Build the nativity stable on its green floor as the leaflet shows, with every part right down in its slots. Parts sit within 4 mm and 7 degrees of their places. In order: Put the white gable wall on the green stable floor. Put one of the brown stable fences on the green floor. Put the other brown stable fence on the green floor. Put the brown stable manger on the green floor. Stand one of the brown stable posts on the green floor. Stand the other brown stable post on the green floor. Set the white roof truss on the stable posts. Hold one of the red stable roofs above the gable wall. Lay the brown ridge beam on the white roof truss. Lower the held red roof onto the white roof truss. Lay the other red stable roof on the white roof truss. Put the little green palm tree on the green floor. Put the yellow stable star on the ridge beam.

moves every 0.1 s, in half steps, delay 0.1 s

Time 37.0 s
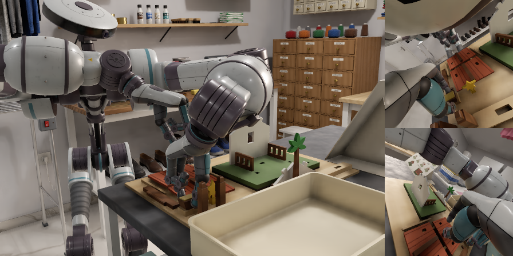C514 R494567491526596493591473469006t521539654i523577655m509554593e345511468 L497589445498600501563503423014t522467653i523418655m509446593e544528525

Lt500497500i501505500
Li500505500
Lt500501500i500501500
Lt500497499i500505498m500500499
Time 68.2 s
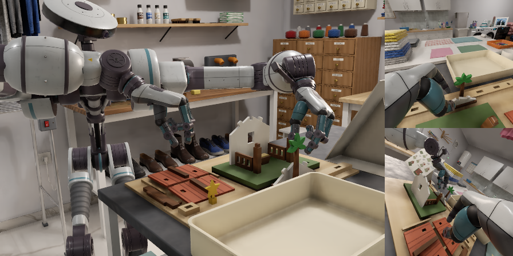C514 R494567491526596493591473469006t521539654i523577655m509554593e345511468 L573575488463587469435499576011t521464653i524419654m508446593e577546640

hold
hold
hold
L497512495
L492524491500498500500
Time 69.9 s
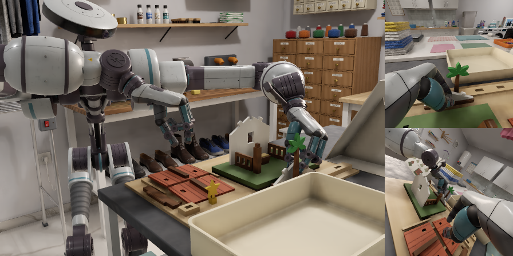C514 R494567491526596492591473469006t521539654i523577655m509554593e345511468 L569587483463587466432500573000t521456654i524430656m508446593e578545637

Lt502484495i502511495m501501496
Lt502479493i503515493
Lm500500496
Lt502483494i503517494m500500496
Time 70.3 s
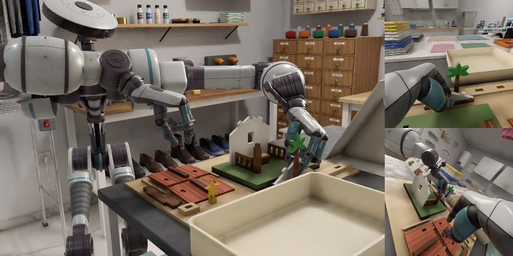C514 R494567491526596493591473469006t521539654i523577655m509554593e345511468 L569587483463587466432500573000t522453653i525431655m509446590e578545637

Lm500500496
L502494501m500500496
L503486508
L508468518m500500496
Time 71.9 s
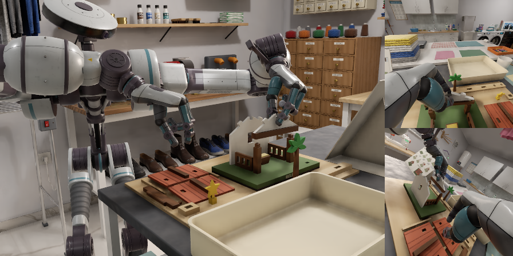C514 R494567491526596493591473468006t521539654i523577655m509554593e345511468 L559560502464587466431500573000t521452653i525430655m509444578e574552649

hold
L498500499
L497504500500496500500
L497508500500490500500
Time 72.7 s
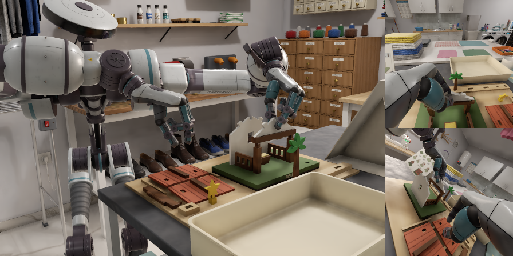C514 R494567491526596493591473469006t521539654i523577655m509554593e345511468 L559562502466587464427499568000t521452653i525430655m509444578e573553650

L500512500
L500512500t504484494
L500510500
L500510500
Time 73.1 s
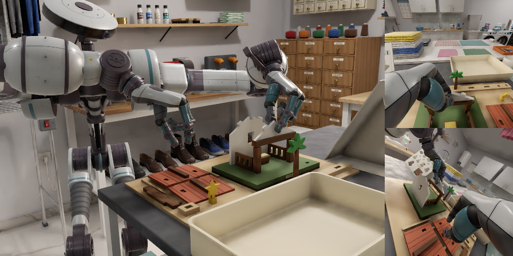C514 R494567491526596493591473469006t521539654i523577655m509554593e345511468 L559565502466587464427499568000t522452653i525430655m509444578e573553650

hold
L500504500
hold
hold
Lt502492498i501509497
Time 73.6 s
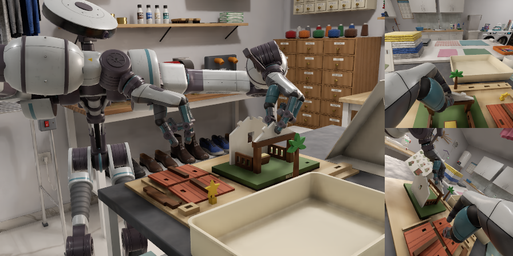C514 R494567491526596492591473469006t521539654i523577655m509554593e345511468 L559565502466586463427500568000t522453653i525431655m509444578e573553650

L500502500t499500500i500501500
Lt500501500i500499500
hold
L500500500t501500500i500499500
L500496500t501501500i500499500
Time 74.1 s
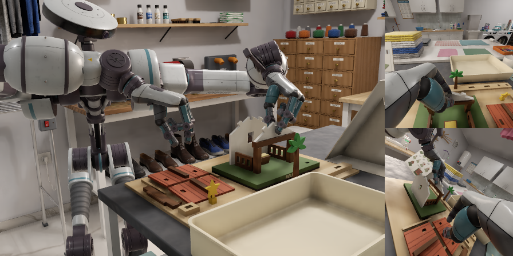C514 R494567491526596493591473469006t521539654i523577655m509554593e345511468 L559565502466586464427500568000t522455653i525429655m509444578e573553650

L505486504t500505500i499495500m500500501
L511472512t500510500i499490499m500501506
L520454520i498491499m500500506
L523442525t500505500i499495500m500503507
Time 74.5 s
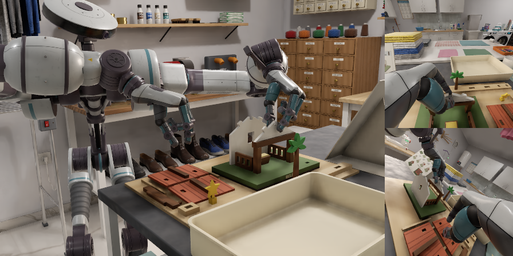C514 R494567491526596493591473469006t521539654i523577655m509554593e345511468 L560561504466587463427500568007t522461653i524422655m509445582e573554651

L520446520m500501507e500492500
L511460512m500499505
L505480504m500498505
Lm500500503
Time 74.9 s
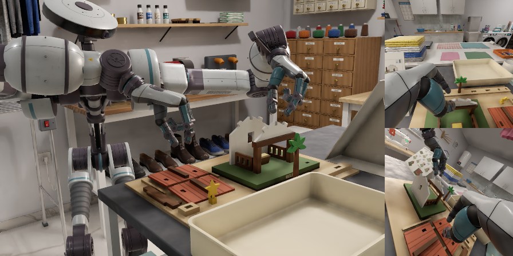C514 R494567491526596493591473469006t521539654i523577655m509554593e345511468 L564552507466586463427500568011t522464653i523419655m509445589e573553651

Lm500500502
Lm500501502
hold
R500496500e497508497 L500496500
R500488500e499530492 L500486500e502500494
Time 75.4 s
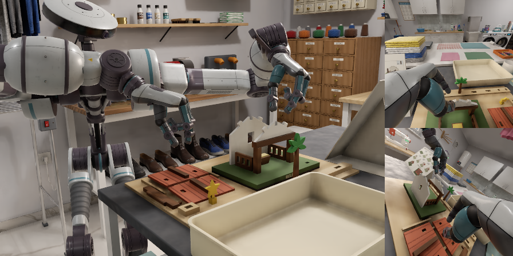C514 R494567491526596492591473469006t521539654i523577655m509554593e345512468 L564551507466587464427500568011t522464653i523419655m509446593e573553651

R502476501e501544490 L500474500e501492490
R502462501498500499500e502540491 L497462500e502482491
R502452501e504530495 L499452502e502476489
R499448502e505522497 L499448502e502472489
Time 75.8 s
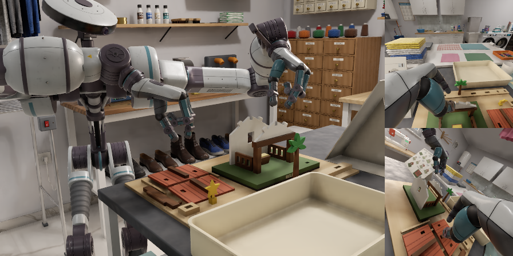C514 R494561491526596492591473469006t521539654i523577655m509554593e345519466 L564545507466586463427500568011t522464653i523419655m509446593e573550649

R502446501e506506500 L500444500e502464491
R500450500499500502500e506498502 L500450500500500500500e502460494
R500456500e506494502 L500456500e500464497
R500456500e505490504 L500456500e500462497
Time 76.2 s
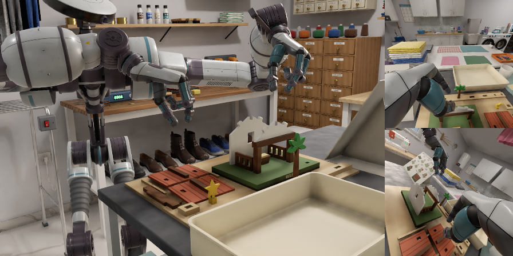C514 R494550491526596492591473469006t521539654i523577655m509554593e346519467 L564534508466586463427500568011t522464653i523419655m509446593e574543647

R502452501e505486504 L500452500e500460497
R502450501e505486504 L500450500e500458497
R502448501e505484507 L500448500e501456496
R500452500e503482505 L500452500e500456497
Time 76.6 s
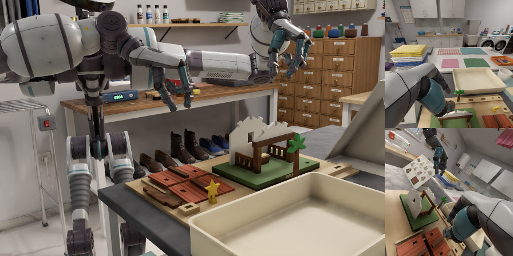C514 R494540491526596492591473469006t521539654i523577655m509554593e347516468 L564525508466586463427500568011t522464653i523419655m509446593e574534646

R500452500498500499500e505482507 L500450500498500499500e500456497
R500454500e505486507 L500454500e500460497
R500458500e506486508 L500458500e500462497
R503460500e505486510 L500462500e498462499
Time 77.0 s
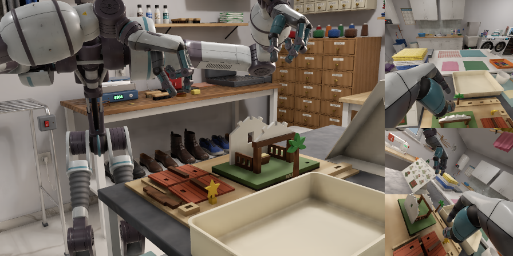C514 R494531491526596491591473469006t521539654i523577655m509554593e348513469 L564515508466586463427500568011t522464653i523419655m509446593e574526646

R503458500e506486511 L500458500e498458499
R500460500e507492514 L500460500e500458497
R500470500e505500515 L501470498502500501500e498464499
R500486500502500501500e507516514 L500484497e498480496
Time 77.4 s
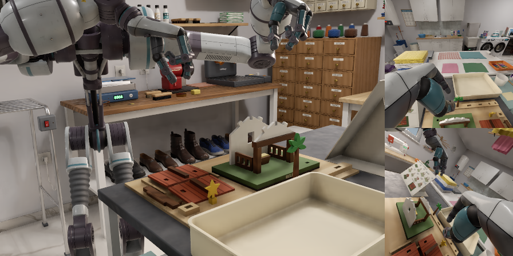C514 R494523491526596491591473469006t521539654i523577655m509554593e349511472 L564507508466586463427500568011t522464653i523419655m509446593e574518646

R501498498e508526509 L500498497e500496494
R501506498e507524504 Le501506496
hold
hold
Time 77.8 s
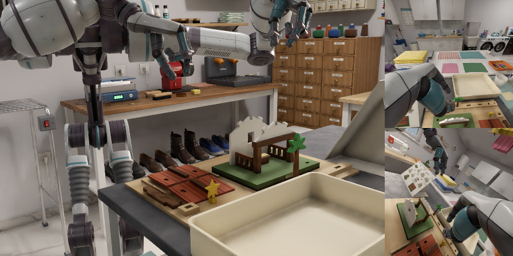C514 R494523491525596492591473468006t521539654i523577655m509554593e351515473 L564507507465586463427499568011t522464653i523419655m509446593e574518645

hold
hold
Lt499502501i499497501
Lt499513503i498484502
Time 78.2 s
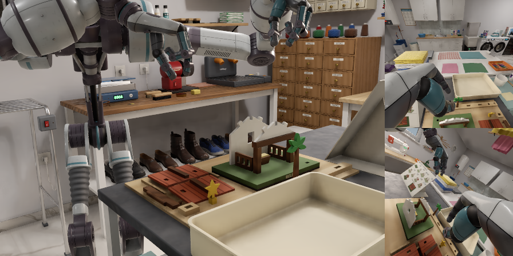C514 R494522491526596492591473468006t521539654i523577655m509554593e351515473 L564506507466586463427500568011t522464653i523419655m509446593e574518645

Lt499529503i498467501
Lt500542499i499461498
Lt501534497i500471497
Lt501524496i501481496
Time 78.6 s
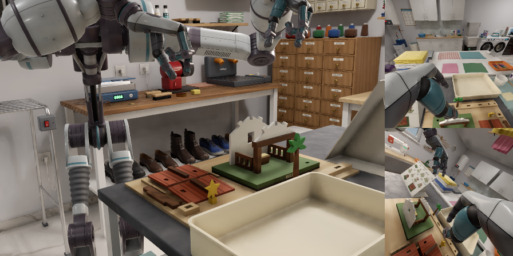C514 R494522491525596492591473468006t521539654i523577655m509554593e351515473 L564506507466586463427500568062t521498656i521383656m509446593e574518645

hold
Li500496499
Lt500501500
Rt500498500i500504501
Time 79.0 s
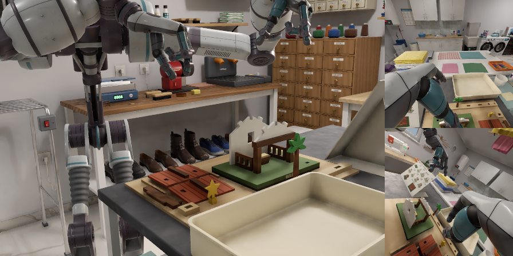C514 R494522491525596492591473468006t521539654i523577655m509554593e351515473 L564506507466586463427500568085t522514652i522371653m509446593e574518645

Rt499486502i498517503
Rt500469502i498534502 L500500500
Rt501460500i499539499
Rt501462497i500535495
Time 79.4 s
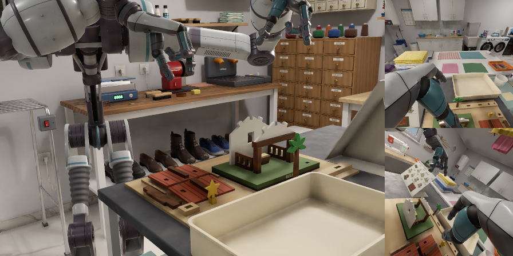C514 R494522491525596492591473468038t521519656i521601658m509554593e351515473 L564506507466586463427500568085t521514652i522371653m509446593e574518645

Rt500474496
Ri500511497
hold
Ri500501500
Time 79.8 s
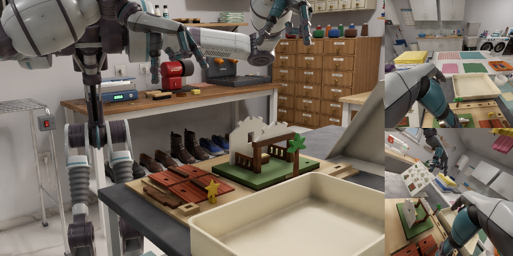C514 R494522491525596492591473468084t521487652i522630653m509554593e351515473 L564506507466586463427500568085t521514652i522371653m509446593e574518645

hold
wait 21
L494508495501506498500t500495502i500509502
L484518488503514497500t500492502i500512502
L472532478504524495500t500489501i500514501
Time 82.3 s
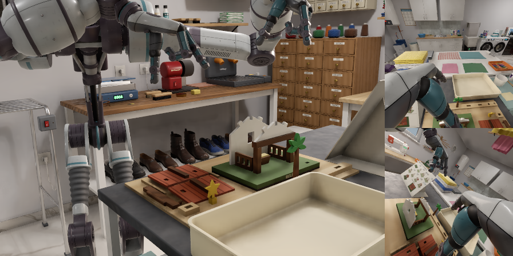C514 R494522491525596492591473468084t521487652i522629653m509554593e351515473 L563507507465587465428500570080t522511653i522376654m509446593e574517645

L461544471505534494500t500489500i500512500
L457550467507538492500t500490500i500511500
L455552466505540491500t500491500i500510498
L455550466504540493500t499490500i500511492
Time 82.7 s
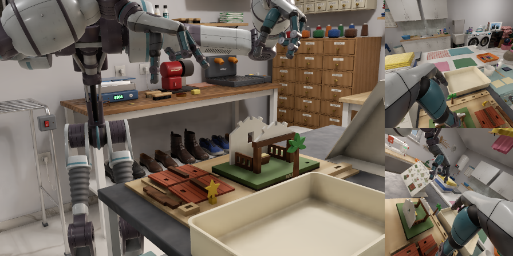C514 R494522491525596492591473468084t521487652i522629653m509554593e351515473 L555516501463590477446499584059t522498654i522392655m509446593e575508643

L455552466502540494500t500491498i501510486
L454552467501540493500t500491493i502509483
L454552467502538491500t502490487i503509488
L454552467501538490500t502490483i502509494
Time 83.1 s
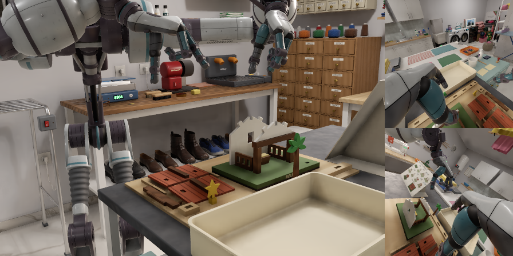C514 R494522491525596492591473468084t521487652i522629653m509554593e351515473 L546527495464593490472500596039t522486650i524406638m509446593e577490638

L453552466499540492500t502492486i502510499
L454554467499540492500t501492492i501505500
L454552467499540492500t500491497i500504500
L454554467498540493500t500494500i500501499
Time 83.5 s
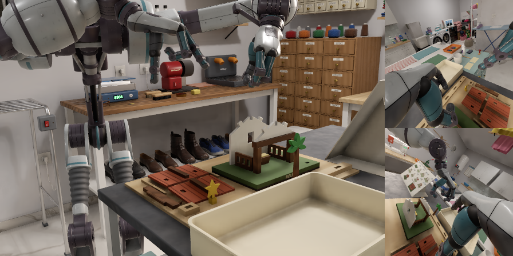C514 R494522491525596492591473468084t521487652i522629653m509554593e351515473 L537537489469595500499499600023t524475634i526416636m509446593e575472625

L454554467498540493500t500501502i500504499m500500499
L453554469497540492500t500501499i500501500m499500500
L453552469497540492500t500497499
L453554472495538493500t500497498i500501500
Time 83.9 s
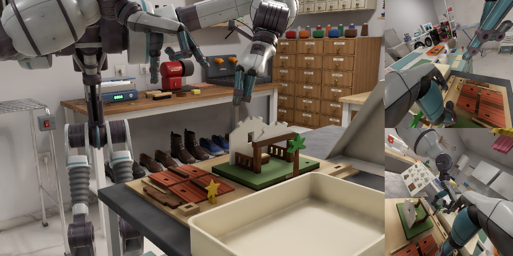C514 R494522491525596492591473468084t521487652i522629653m509554593e351514473 L528548483476597507526499596019t524472634i526418635m508446593e574467609

L454554470495538493500t501495498i501504498m501500498
L453556472494540492500t500498500i500499500m501500500
L456556472494540492500t500499500i500499500
L454556473492538493500t499499501i499497501
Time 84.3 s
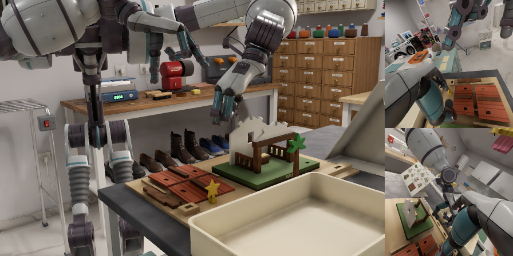C514 R494522491525596492591473468084t521487652i522629653m509554593e351514473 L519560477484598510552500585014t524467633i526419634m509446592e572469593

L457556473494538495500t500499500
L457556476494538495500
L463556478494536495500
L472546486493530496500
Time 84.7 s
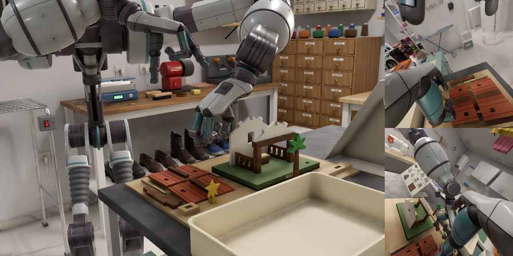C514 R494522491525596492591473468084t521487652i522629653m509554593e351514473 L510571472491599509573500569014t524466633i526417635m509446593e570475580

L484534491494520498500
L493516496496510499500
R500500503
L499500502500500500500
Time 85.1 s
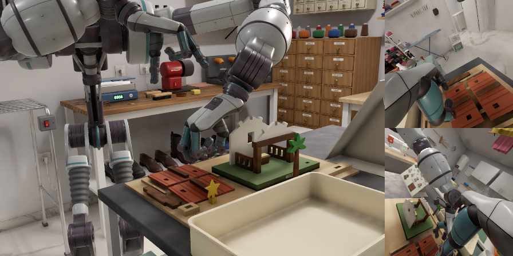C514 R494522491525596492591473468084t521487652i522629653m509554593e351515473 L507577470494600507581500559014t524466633i526417635m509446593e569478576

hold
L500500500
L501508498
L500524500
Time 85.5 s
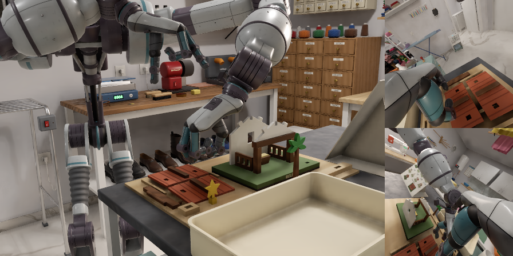C514 R494522491525596492591473468084t521487652i522629653m509554593e351515473 L507577470494600507581500559014t524466633i526417635m509446593e569478576

L497540500
L496548502
L497552503
L497548503
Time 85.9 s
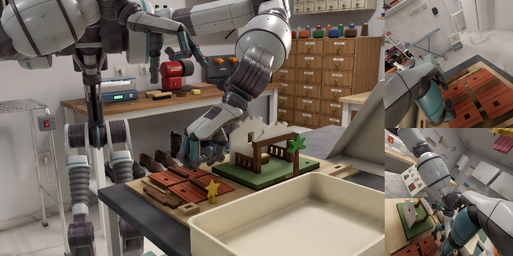C514 R494522491525596492591473468084t521487652i522629653m509554593e351515473 L507585471494600507581500559014t524466633i526417635m509446593e569482573

L497544503497500500500
L497536503
L499532504
L499524502
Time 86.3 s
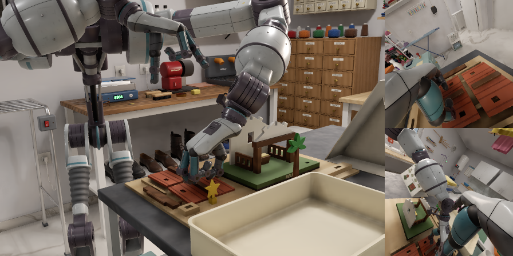C514 R494522491525596492591473468084t521487652i522629653m509554593e351515473 L506593471494600506581501559014t524466633i526417635m509446593e568486572

L499520502
hold
hold
hold
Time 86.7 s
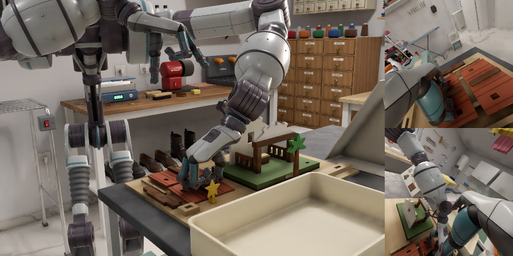C514 R494522491525596492591473468084t521487652i522629653m509554593e351515473 L506597471494600506581501559014t524466633i526417635m509446593e568487571

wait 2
L500502500
Lt500497500i501503500
Lt500495500i501505500
hold
Li500504500
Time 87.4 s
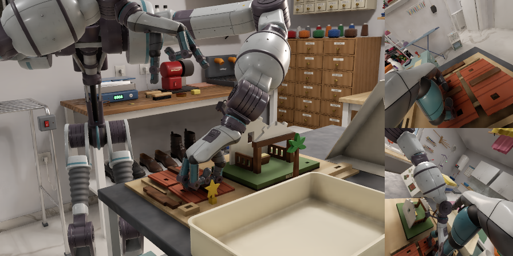C514 R494522491525596492591473468084t521487652i522629653m509554593e351515473 L506597471494600506581501559008t524462633i526421635m509446593e568487571

Li500504500
Li500504500
Lt500498500i501504501
L500502500t500497500i501504501
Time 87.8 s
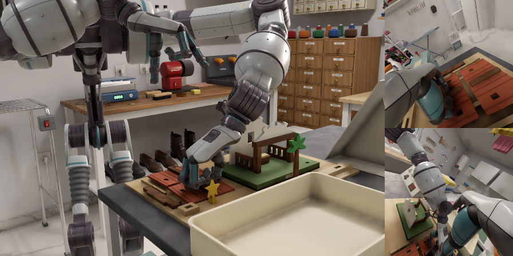C514 R494522491525596492591473468084t521487652i522629653m509554593e351515473 L506597471494600506581501559004t524461633i527426635m509446593e568487571

Lt500496500i501504500
Lt499501500i500505500
Li500505500
Lt500499499i500501499
Lt501494498i501502498m500500498
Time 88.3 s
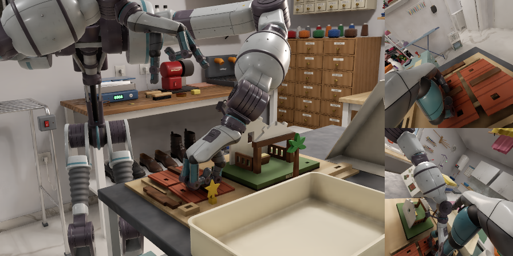C514 R494522491525596492591473468084t521487652i522629653m509554593e351515473 L506597471494600506581501559003t524461634i527430636m509446593e568487571

Lt501491497i501504497m500501496
hold
Lm500500496
Lt500495498i500504498m500500496
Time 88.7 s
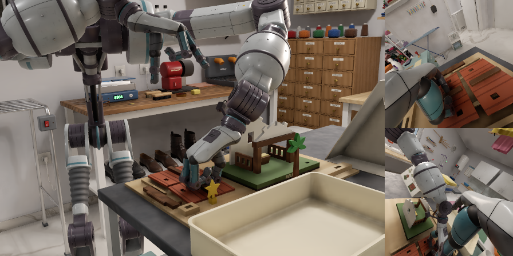C514 R494522491525596492591473468084t521487652i522629653m509554593e351515473 L506597471494600506581501559001t524459633i527429635m509447589e568487571

Lt500497499i500502499m500500496
Lm500500496
Rt500501500i500498500 L500498500m500500496
R498506496500506500500t500504501i500495501 L500486500500496500500t501495498i501504499m500500496
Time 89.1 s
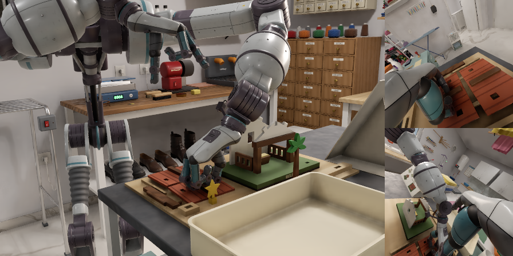C514 R494522491525596492591473468084t521487652i522629653m509554593e351515473 L506597471494600506581501559001t524459633i527429635m509446584e568487571

R498514493502514501500t500508501i500493501 L501470498502492501500t501496498i501503499
R495526490502524501500t500510501i500491501 L504442501503484503500t500497499i500502499m500499498
R492534488502532504500t500511501i500490501 L508422507507474504500m500498499
R492540485502538504500t500511500i500489500 L518404513508466507500m500499500
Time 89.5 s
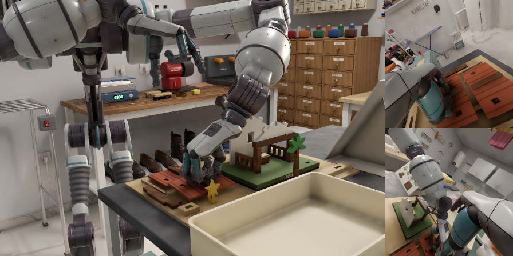C514 R493526489524597490587474458070t522496653i522620654m509554593e352517473 L507589472492599507576501565001t524459633i527428635m509446581e569481576

R492542485500540506500t500511500i500489500 L527400521509462508500t501497499i501503499
R493544483500540506500t500511500i500489500e526508501 L540404533508460509500t501496498i501504498
R493542483502540504500t500509498i500489494e528506501 L548410539506460508500i501505498m500499499
R493542481502540504500t501510491i501489488 L557420547506462508500t501495498e515468604
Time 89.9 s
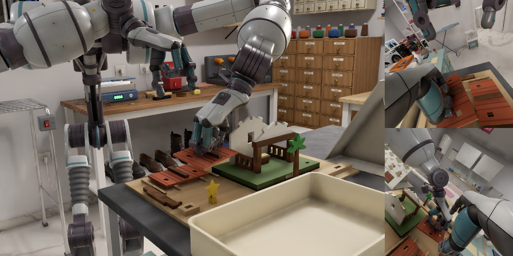C514 R491534485518598487573478435050t522509653i522606654m509554593e357519473 L512570477484598509556501583001t524459633i527428635m509445581e572471592

R493542483503540505500t502510485i502490483 L563430553506462508500t501494498i501506497m500499498e514484608
R495540482503540505500t502510482i502491486 L570440556505462510500e515504617
R495540482502540504500t501507487i502492492 L572450561505462510500t501493498i501507497e515528625
R495540485502536504500t501507493i501497497 L572462561505464510500
